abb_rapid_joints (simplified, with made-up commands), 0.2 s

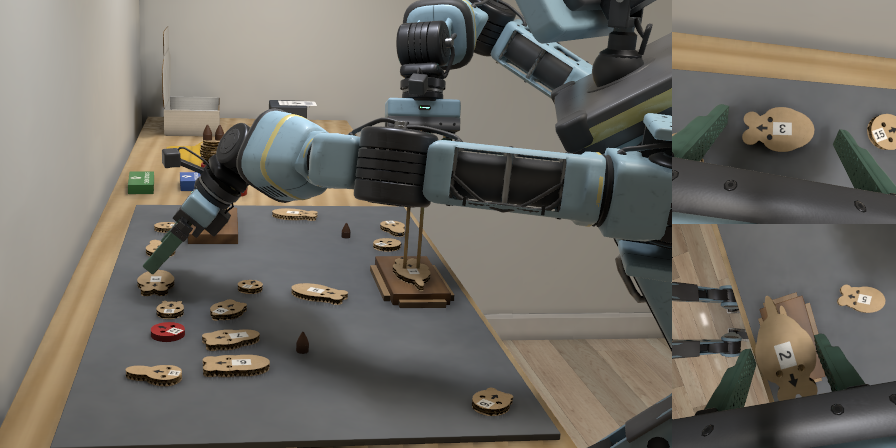R joints 151 26 -100 111 -57 68 -25, 407 -11 191, -8 30 -95, 97 25 -1, 62. L joints 125 6 -105 49 -113 60 64, 788 102 66, 62 12 -78, 18 -98 0, 110. Torso joints 327. Base. Camera 272 1290 515, 19 -94 -30, -98 -21 4
T_ROB_R: MoveAbsJ [151.4,26.1,-99.7,111.1,-56.7,68.1,-25.0], v10, fine, tool0;
T_ROB_R: g_MoveTo 62.3;
T_ROB_L: MoveAbsJ [125.5,6.0,-105.0,48.8,-113.1,59.7,64.2], v10, fine, tool0;
T_ROB_L: g_MoveTo 110.0;
Set_torso [326.8];
Set_base [0.0,0.0,0.0];

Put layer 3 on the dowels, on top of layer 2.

T_ROB_R: MoveAbsJ [151.8,26.5,-98.6,110.3,-55.6,69.2,-25.6], v60, fine, tool0;
Set_base [0.0,-0.1,0.0];
